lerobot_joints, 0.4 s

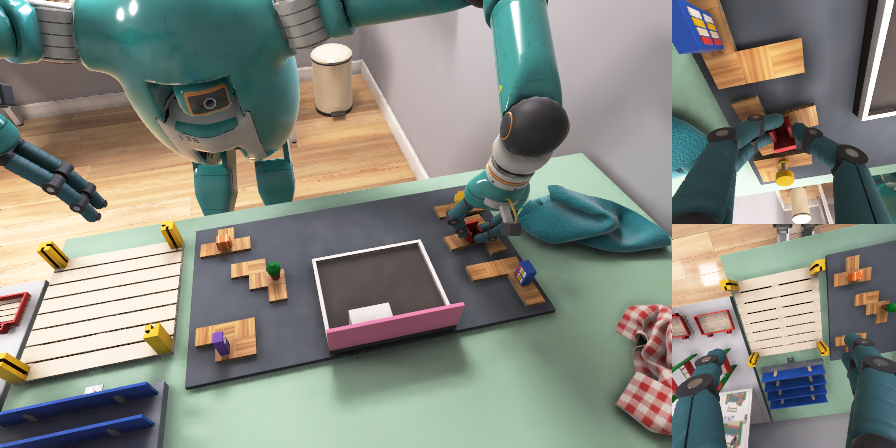R joints 132 60 -78 93 111 -98 -26, 510 -118 223, 0 0 -100, 0 100 0, 126, tips 0 -75 146, 12 74 147, -12 74 147. L joints 120 99 -110 90 -69 79 -87, 449 495 40, -16 -5 -99, -10 -99 6, 13, tips 0 16 145, 12 -9 144, -12 -18 147. Torso joints 380. Base. Camera 867 251 542, -68 1 -74, 7 100 -4
{"right_j1.pos": 131.5, "right_j2.pos": 59.7, "right_j3.pos": -77.6, "right_j4.pos": 93.0, "right_j5.pos": 111.1, "right_j6.pos": -98.2, "right_j7.pos": -25.9, "right_grip.pos": 100, "right_thumb_x.pos": 0.0, "right_thumb_y.pos": -74.9, "right_thumb_z.pos": 145.6, "right_index_x.pos": 11.5, "right_index_y.pos": 73.6, "right_index_z.pos": 146.7, "right_middle_x.pos": -11.5, "right_middle_y.pos": 73.6, "right_middle_z.pos": 146.7, "left_j1.pos": 120.2, "left_j2.pos": 99.4, "left_j3.pos": -110.3, "left_j4.pos": 89.6, "left_j5.pos": -69.2, "left_j6.pos": 79.3, "left_j7.pos": -87.2, "left_grip.pos": 10, "left_thumb_x.pos": 0.0, "left_thumb_y.pos": 16.3, "left_thumb_z.pos": 144.9, "left_index_x.pos": 11.5, "left_index_y.pos": -8.9, "left_index_z.pos": 144.0, "left_middle_x.pos": -11.5, "left_middle_y.pos": -18.1, "left_middle_z.pos": 146.9, "t1.pos": 380.2, "forward.pos": 0.0, "left.pos": 0.0, "turn_left.pos": 0.0}

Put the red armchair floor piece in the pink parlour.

{"right_j1.pos": 131.5, "right_j2.pos": 59.7, "right_j3.pos": -77.6, "right_j4.pos": 93.0, "right_j5.pos": 111.0, "right_j6.pos": -98.2, "right_j7.pos": -25.9, "right_grip.pos": 100, "right_thumb_x.pos": 0.0, "right_thumb_y.pos": -74.9, "right_thumb_z.pos": 145.6, "right_index_x.pos": 11.5, "right_index_y.pos": 73.6, "right_index_z.pos": 146.8, "right_middle_x.pos": -11.5, "right_middle_y.pos": 73.6, "right_middle_z.pos": 146.8, "left_j1.pos": 127.2, "left_j2.pos": 99.9, "left_j3.pos": -108.3, "left_j4.pos": 88.9, "left_j5.pos": -67.5, "left_j6.pos": 87.4, "left_j7.pos": -72.6, "left_grip.pos": 0, "left_thumb_x.pos": 0.0, "left_thumb_y.pos": 11.7, "left_thumb_z.pos": 143.7, "left_index_x.pos": 11.5, "left_index_y.pos": -11.0, "left_index_z.pos": 144.5, "left_middle_x.pos": -11.5, "left_middle_y.pos": -9.0, "left_middle_z.pos": 144.1, "t1.pos": 380.3, "forward.pos": 0.0, "left.pos": 0.0, "turn_left.pos": 0.0}
